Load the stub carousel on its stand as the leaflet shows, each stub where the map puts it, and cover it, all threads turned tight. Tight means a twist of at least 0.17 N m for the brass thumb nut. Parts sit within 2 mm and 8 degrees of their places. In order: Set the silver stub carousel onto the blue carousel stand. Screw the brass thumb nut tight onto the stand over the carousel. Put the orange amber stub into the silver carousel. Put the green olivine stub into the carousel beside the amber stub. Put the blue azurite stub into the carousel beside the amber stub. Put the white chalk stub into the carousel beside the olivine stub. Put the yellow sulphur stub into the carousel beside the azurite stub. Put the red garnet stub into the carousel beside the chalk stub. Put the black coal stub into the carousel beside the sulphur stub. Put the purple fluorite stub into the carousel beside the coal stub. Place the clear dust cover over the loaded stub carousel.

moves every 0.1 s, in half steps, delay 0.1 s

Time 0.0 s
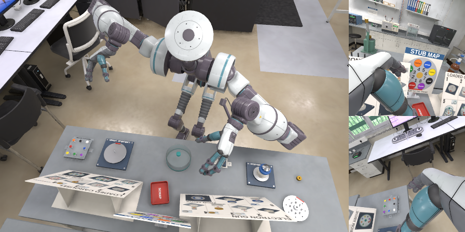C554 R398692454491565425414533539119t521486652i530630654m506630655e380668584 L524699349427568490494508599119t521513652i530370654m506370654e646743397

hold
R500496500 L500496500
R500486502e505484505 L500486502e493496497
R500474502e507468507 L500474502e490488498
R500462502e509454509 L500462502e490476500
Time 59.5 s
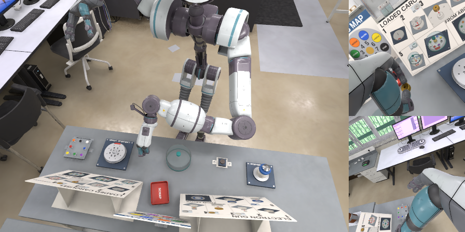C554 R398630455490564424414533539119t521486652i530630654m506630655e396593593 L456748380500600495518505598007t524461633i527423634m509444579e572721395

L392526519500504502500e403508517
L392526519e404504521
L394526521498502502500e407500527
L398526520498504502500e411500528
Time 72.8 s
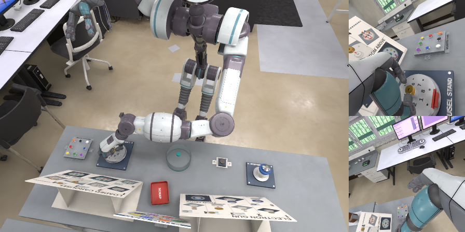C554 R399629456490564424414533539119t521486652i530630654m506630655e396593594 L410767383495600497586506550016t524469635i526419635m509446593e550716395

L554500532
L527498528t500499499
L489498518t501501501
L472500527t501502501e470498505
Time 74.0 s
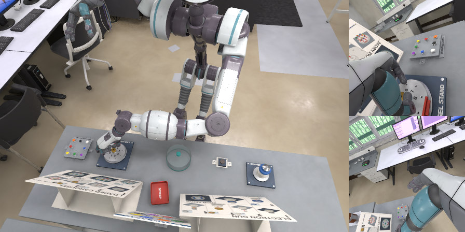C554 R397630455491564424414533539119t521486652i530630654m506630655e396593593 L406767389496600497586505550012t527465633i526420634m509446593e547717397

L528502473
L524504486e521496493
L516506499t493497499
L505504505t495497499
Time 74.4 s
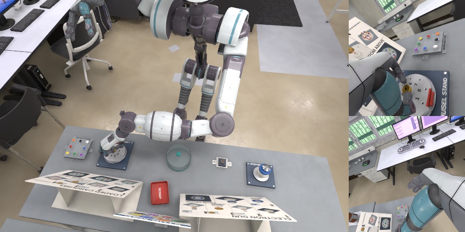C554 R398630456491564424414533538119t521486652i530630654m506630655e395593594 L411767387495600497586506551013t525465634i526419635m509446593e551717396

L499502506t499499500
Lt501500500
Lt502501500
hold
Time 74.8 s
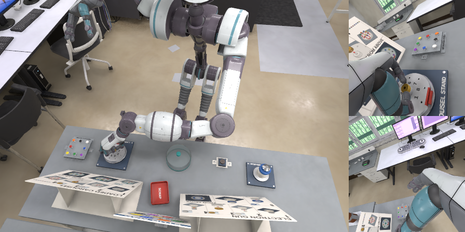C554 R398630455491564424414533539119t521486652i530630654m506630655e395593593 L411767388495600497586506550012t523464633i526419635m509446593e552717395

hold
L500502498
L500502498t500499500
Lt500496500i500504500
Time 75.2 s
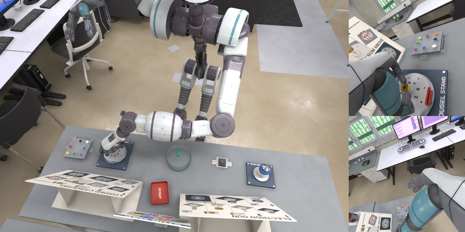C554 R398630455491564424414533539119t521486652i530630654m506630655e395593593 L411768388495600497586505550012t524465633i526419635m509446593e551717396

L500500500t500495500
Lt500501500i500504500
Lt500501500i500501500
Lt501493497i501508497m500500498
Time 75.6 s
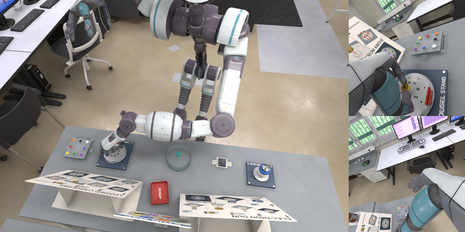C554 R398630455491564424414533539119t521486652i530630654m506630655e395593593 L411767388495600497586506550009t524463633i526422635m509446593e552717396

Lt502485493i503513493m500501496
Lt502484493i503514493
L500500500500502500500t502483493i503515493m500500496
L498500500500522500500m500500496
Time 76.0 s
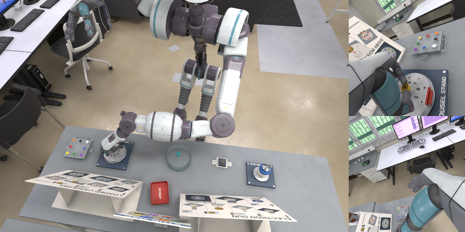C554 R398630455491564424414533539119t521486652i530630654m506630655e395593593 L411768388495600497586506550007t524462633i527424635m509446589e552717396

L498500500500548500500m500500496
L498502500502562500500t502482491i502517491m500500496
L496502501502562500500m500500496
L498500500502558500500m500500496
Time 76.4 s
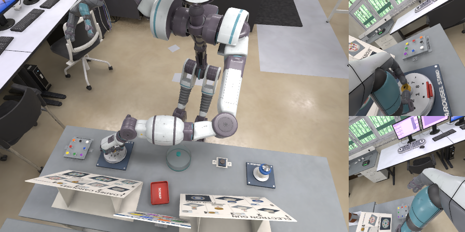C554 R398630455491564424414533539119t521486652i530630654m506630655e395593593 L411768388495600499599506513006t524461633i526424635m509446583e553712392

L496500503500552500500m500500497e485478492
L496500503500544500500
L498500502502536500500m500499498
L498500502502524500500
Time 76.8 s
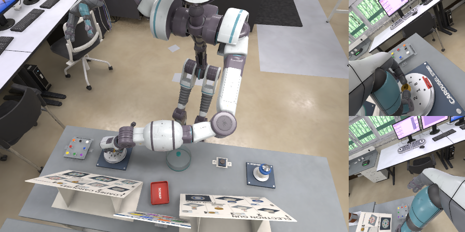C554 R398630455491564424414533539119t521486652i530630654m506630655e395593593 L410768388494600501598506483006t524461633i526424635m509446580e551709392

hold
hold
L500500500500500500500
hold
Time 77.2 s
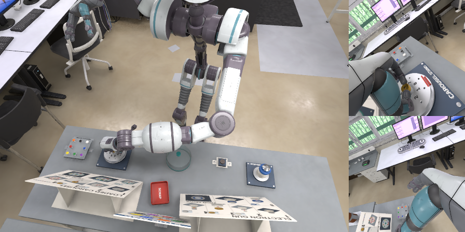C554 R398630455491564424414533539119t521486652i530630654m506630655e395593593 L410768388494600502597506476007t525461633i526424635m509445579e549709392

hold
hold
L500500500500500500500
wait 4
Lt501490496i502510495
Lt500499500i500501500
Lt500501500i500499500
hold
Lt500501500i500499500
hold
Lt500504501i499496500
Lt500505500
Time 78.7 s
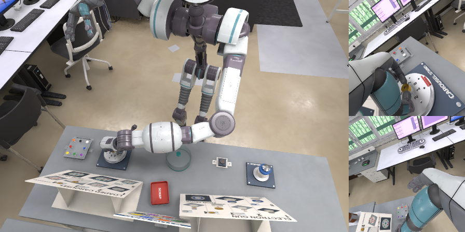C554 R398630455491564424414533539119t521486652i530630654m506630655e395593593 L410768388494600502597507476010t525463633i526422635m509445579e549709392

Lt500503499m500500501
Lt500500499m500501507
Lt500499500m500502509
Lm500501509
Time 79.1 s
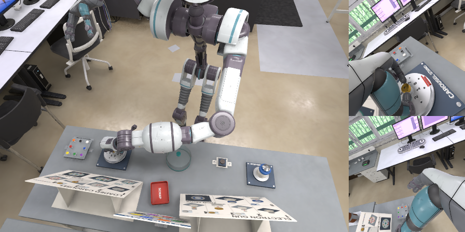C554 R398630455491564424414533539119t521486652i530630654m506630655e395593593 L410768387494600502597507476015t524467633i526418636m509446581e549709392

Lm500499507
hold
Lm500499503
L497500505i500501500
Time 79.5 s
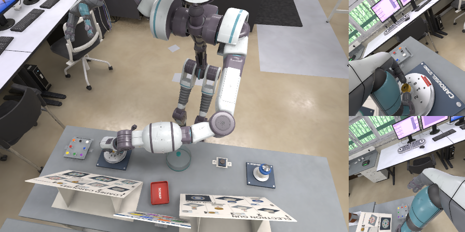C554 R398630455491564424414533539119t521486652i530630654m506630655e395593593 L410768388494600502597507476014t524466633i526418636m509446591e549709392

L488500516500498498500t500497499i501503499m500500499
L484500513t500499500i500501500m500500501
L484498490t500498500m500500501
L478498477
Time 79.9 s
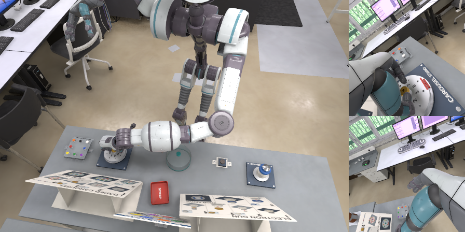C554 R398630455491564424414533539119t521486652i530630654m506630655e395593593 L409768389495600502597506477015t525467634i526420635m509446592e548709392

L468500477t498495499
L485500482
L534502485t499493497
L561500488t501494497e562500482
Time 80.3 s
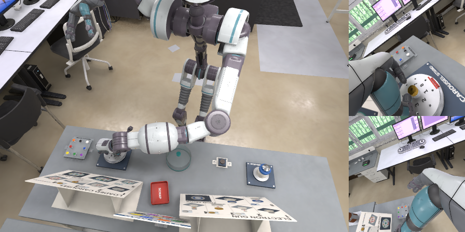C554 R398630455490564424414533539119t521486652i530630654m506630655e396593593 L407768384495600502597506476013t523466634i526419635m509446593e547709393

L535498503t500499499e535496490
L501498522t500501501
L498502537t501502501i501504498
L499506531i501505498
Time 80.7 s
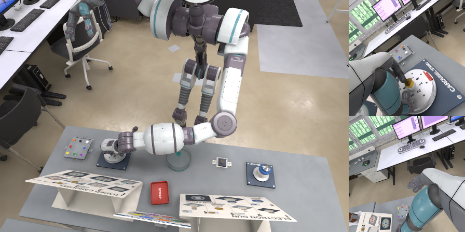C554 R398630455490564424414533539119t521486652i530630654m506630655e395593594 L412767385494600501597506477012t523463633i525416637m509446593e551708391

L490504512
L485502496t500501500i501504499
L489498494
Li500499500
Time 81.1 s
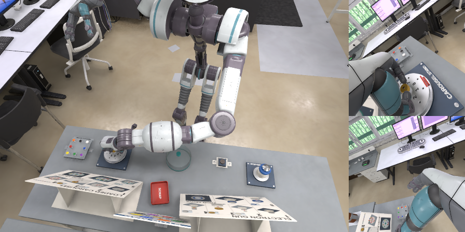C554 R398630455491564424414533539119t521486652i530630654m506630655e395593594 L411767388495600501597506477011t524464633i526420635m509446593e549709392

hold
hold
L493500509
L486500514
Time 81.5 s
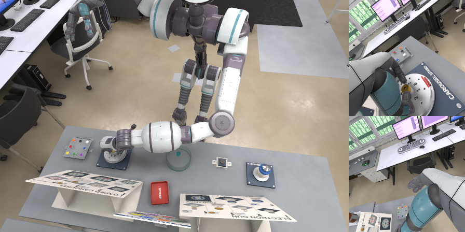C554 R398630455491564424414533539119t521486652i530630654m506630655e395593593 L410767388495600502597506477012t524465633i526419635m509446593e549709392

L486500500
L483502482
L472502478t500497499
L471502480
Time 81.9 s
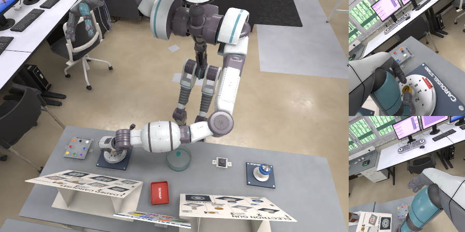C554 R399630455490564424414533539119t521486652i530630654m506630655e396593593 L408767386495600502597506477015t526467634i526419635m509446593e545709393

L512502484t498495498e513494494
L554502485t498493496e558498483
L550500496
L513498516t500501500
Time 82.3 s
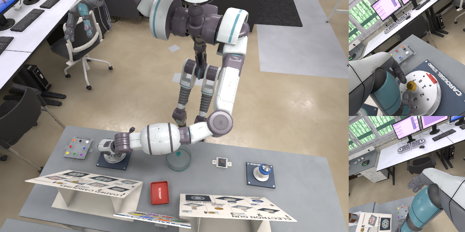C554 R397630455491564424414534539119t521486652i530630654m506630655e395593594 L411768383495600501597505476011t524464633i526419635m509446593e549708392

L495500533i500503500
L501504542
L518504540i501505499
L524502525i501506498
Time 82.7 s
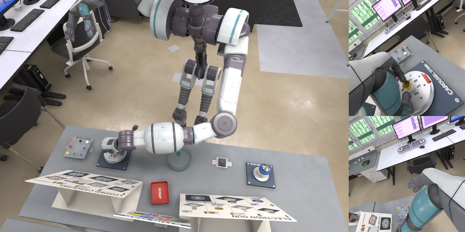C554 R398630455491564424414533539119t521486652i530630654m506630655e395593593 L412767387494600502597506477014t524464633i525415636m509446593e552709391

L482498517i501506498
L438500516
L448502504i500501500
L488502486i499498500e490492498
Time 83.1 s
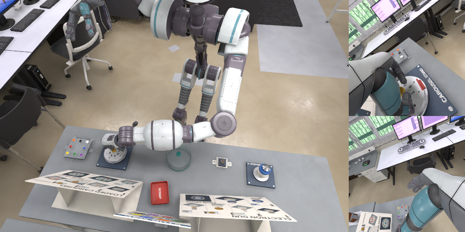C554 R399629455490564424414533539119t521486652i530630654m506630655e396593594 L409767392494600502597506477011t524465633i526421635m509446593e548710393

L503500469i500497501e501490496
L496502460t496497500e488494500
L481502458t493498500
L478502461t491498500
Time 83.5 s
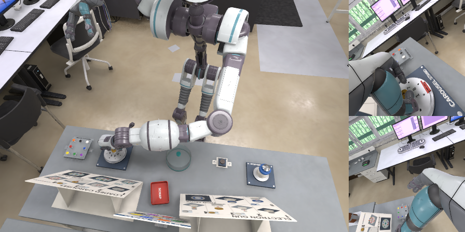C554 R398629456490564424414533539119t521486652i530630654m506630655e396593594 L408767390495600502597506477014t534466634i526419635m509446593e546709393

L516504457t487496499
L558508455t483493498
L547508466t481495497
L509504507t492499499
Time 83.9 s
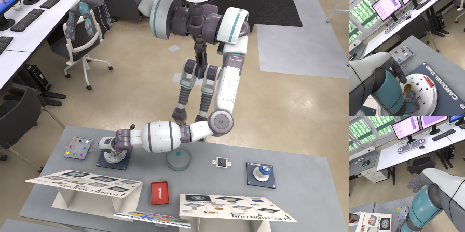C554 R397630456491564424414534538119t521486652i530630654m506630655e395594594 L411767384495600501597505478012t528465634i526419635m509446593e550709392

L495502535t500501500i500503499
L503500544t503502501i500503499e508498499
L520502539i501505499
L524504525
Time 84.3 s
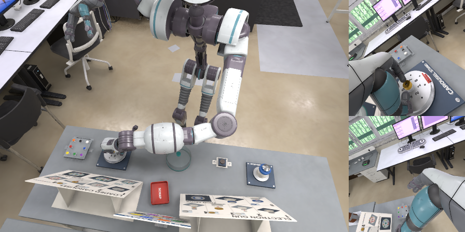C554 R398630455491564424414533539119t521486652i530630654m506630655e395593593 L412767387494600502597506477013t522464633i525415636m509446593e552709391

L482504517i501505498
L438502516
L448500504i500500499
L488500486i499498501
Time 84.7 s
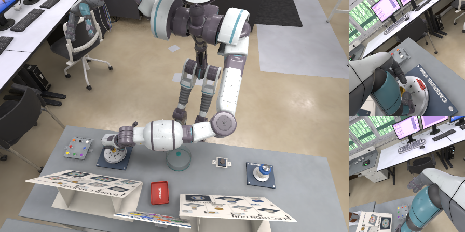C554 R399630455490564424414533539119t521486652i530630654m506630655e396593593 L409767392494600502597506477011t524465633i526421634m509446593e548710393

L503498469
L500500462t495496498i500499501
L506502471t493496498e501492496
L514502484t489496498
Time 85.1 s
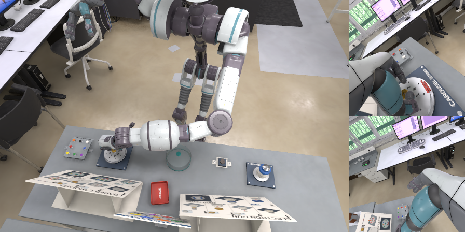C554 R398629456490564424414533539119t521486652i530630654m506630655e396593594 L408767390495600502597506477014t533467634i526419635m509446593e547710393

L512500488t487497498
Lt488500499
Lt487501499
Lt486502499
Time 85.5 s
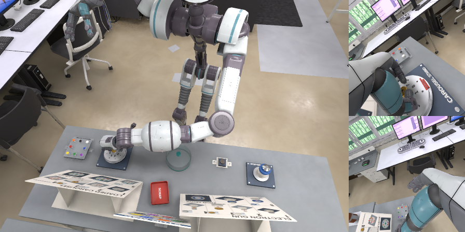C554 R398630456491564424414533539119t521486652i530630654m506630655e395593594 L410768390494600502597506477009t531462633i526419635m509446593e549709392

L504498485t484504498i499498500
L505498493t483509500i499495500
L508498501t485508499
L504502514t502504500
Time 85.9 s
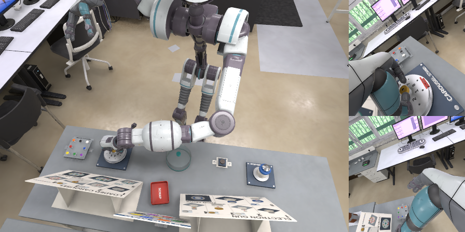C554 R398630455491564424414533538119t521486652i530630654m506630655e395593593 L410767389494600501597506477015t517466632i526417635m509446593e550709392

Lt509500501
L498496500500490500500t510499501
L499500494500482500500
L498502490500478500500
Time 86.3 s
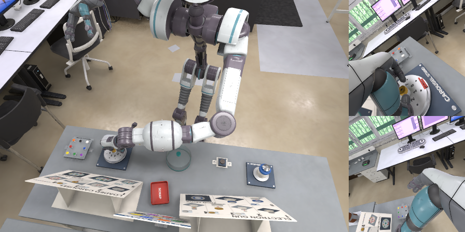C554 R398630455491564424414533539119t521486652i530630654m506630655e395593593 L411767390494600501598506479020t522470633i525414635m509446593e551709392

L500502490500476500500
L501502492500470500500
L501502496500466500500
L500500498498468500500e506500499
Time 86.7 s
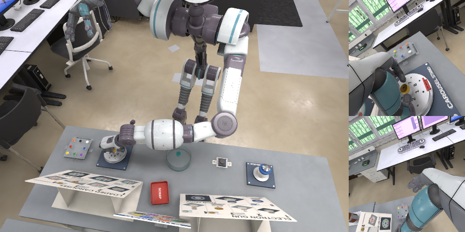C554 R398630455491564424414533539119t521486652i530630654m506630655e395593593 L411768388495600501600505498020t524470633i525414635m509446593e552710392

L500500498498474500500
L500498498498478500500
L500502498500476500500
L500500498500458500500
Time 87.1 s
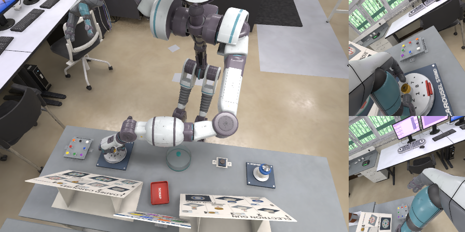C554 R398630455491564424414533539119t521486652i530630654m506630655e395593593 L411768388495600499598505518020t524470633i525414635m509446593e553710392

L502500500498440500500
L501498504498454500500
L500498502498480500500
hold
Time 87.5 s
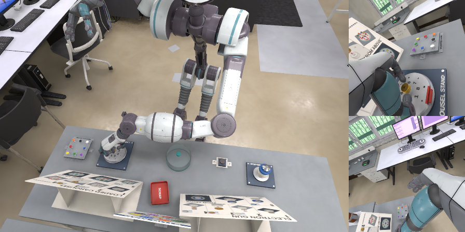C554 R398630455491564424414533539119t521486652i530630654m506630655e395593593 L411768388495600498587505548020t524470633i525414635m509446593e552716395

hold
hold
hold
Lt500497500i500503500
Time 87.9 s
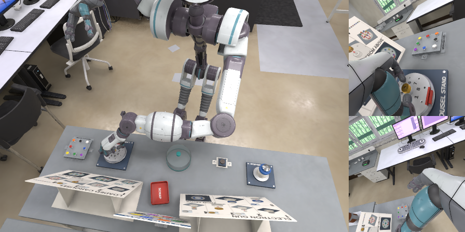C554 R398630455491564424414533539119t521486652i530630654m506630655e395593593 L411768387495600498586506550020t524470633i525414635m509446593e552716395

Lt500499499i500502499
L500502500t501493498i501507498m500500497
Lt500499500i500502500m500500499
Li500501500
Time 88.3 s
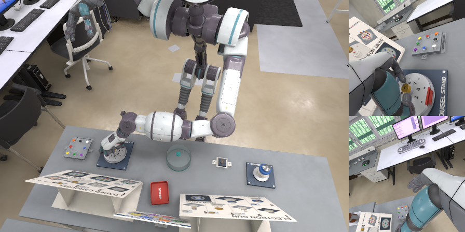C554 R398630455491564424414533539119t521486652i530630654m506630655e395593593 L411768388495600497586506550016t524467633i526417634m509446593e552716395

Lt500494498i501506498m500500499
Lt500499500i500500501m500500501
Lt500498500i500502500
Lt501493498i501507498m500500498
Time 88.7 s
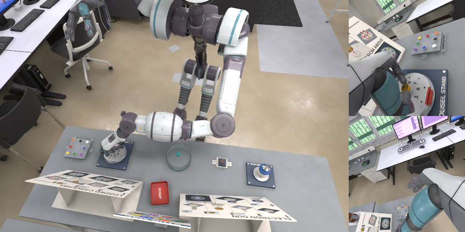C554 R398630455491564424414533539119t521486652i530630654m506630655e395593593 L411768388495600497586506550009t524463632i526422634m509446591e552716395

Lt502484494i503516493m500501496
Lt502483493i503516493
Lt502483493i503516493m500500496
L498500500500512500500t502482492i503516492m500500496
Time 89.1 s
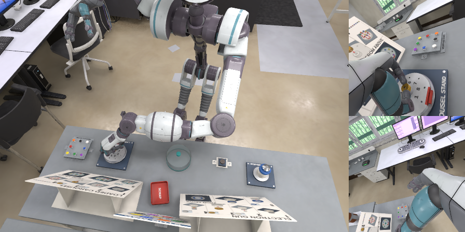C554 R398630455491564424414533539119t521486652i530630654m506630655e395593593 L411768387495600497586506550006t524461632i527424634m509446589e552716395

L498502500500538498500i503517492m500500496
L498502500500558500500i503517491m500500496e509462478
L496502501502564500500
L496502501502562500500m500500496
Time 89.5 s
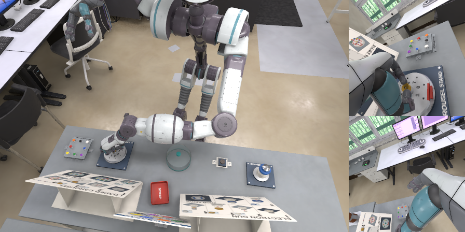C554 R398630455491564424414533539119t521486652i530630654m506630655e395593593 L411768387495600498596505529006t526461633i526424635m509446584e553712393

L496502503502556500500
L496502503500548502500
L498502502500542502500t497481491m500498498
L498502502502530500500
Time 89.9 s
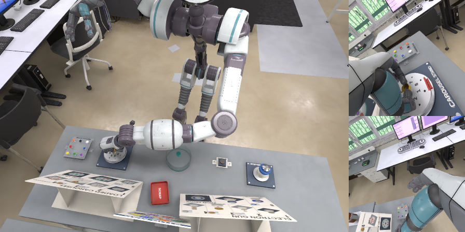C554 R398630455490564424414533539119t521486652i530630654m506630655e395593593 L410767387495600500599505489007t528462633i526424635m509446580e551707391

L498502500502516500500
hold
hold
L500500500500500500500
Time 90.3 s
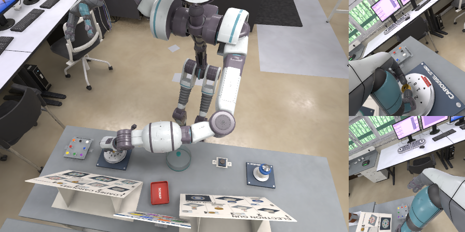C554 R398630455491564424414533539119t521486652i530630654m506630655e395593593 L410767388494600501597506476007t529461633i526424635m509444579e549708391

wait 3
L500500500500500500500
hold
Lt496482490i504518490
hold
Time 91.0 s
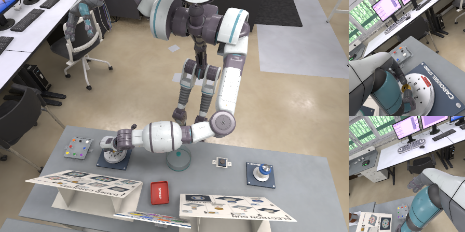C554 R398630455491564424414533539119t521486652i530630654m506630655e395593594 L410767388494600501597506477007t529461634i526423635m509444579e550708391

hold
Lt497491496i500510496
Lt501500500i498500500
Lt501501500i499499500
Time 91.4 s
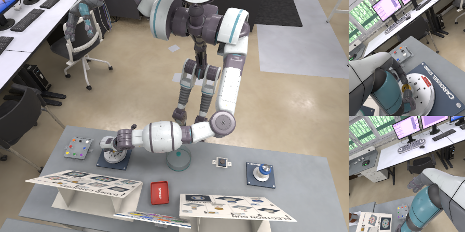C554 R398630455491564424414533539119t521486652i530630654m506630655e395593593 L410767388494600501597506477007t528461634i527424636m509444579e550708391

Lt501501500i499499500
Lt500501500i500499500
Lt499502500i499498500
Lt499505500i499494500m500500501
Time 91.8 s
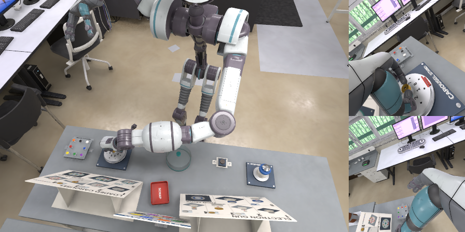C554 R398630455491564424414533539119t521486652i530630654m506630655e395593593 L410767388494600501597506477009t529463634i526422636m509444579e550708391

Lt497506500i499494499m500501506
Lt497503500i500497500m500502509
Lt497500500m500502509
Li500501500m500500507
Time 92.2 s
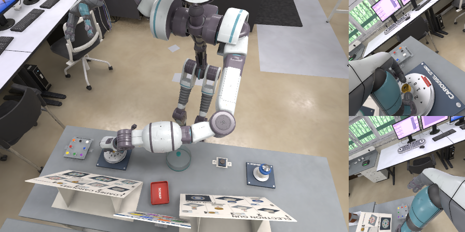C554 R398630455491564424414533539119t521486652i530630654m506630655e395593593 L410767388494600501597506477017t527468634i526416635m509446584e550708391

Lm500499505
Lt499499500
Lm500500502
hold
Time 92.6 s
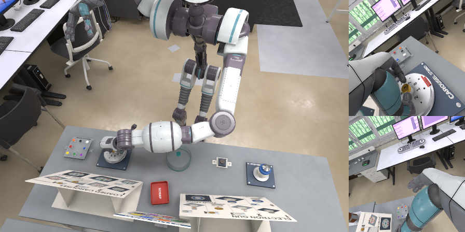C554 R398630455491564424414533539119t521486652i530630654m506630655e395593593 L410767388494600501597506477015t525467634i526417635m509445592e550708391

L500502500500492500500
L498504500500478498500
L498506502500460498500e513516504
L500504502500444498500e516534512
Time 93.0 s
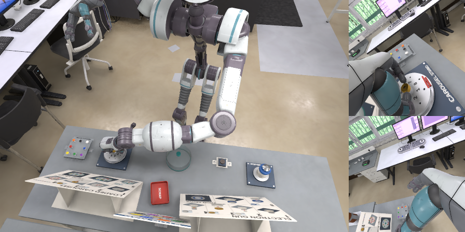C554 R398630455491564424414533539119t521486652i530630654m506630655e395593593 L410768388495600501599505487015t524466634i526417635m509446593e550708391

L502504502500432500500e512560524
L502500500498424500500e501570534
L500500500498422500500
L500496500496442501500
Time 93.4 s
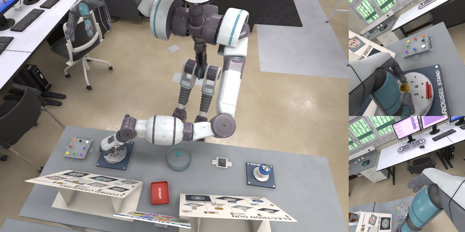C554 R398630455491564424414533539119t521486652i530630654m506630655e395593593 L411769388496600500593504536015t524466634i526417635m509446593e552718396

L500498500496474501500
hold
hold
Lt500496499i501504500
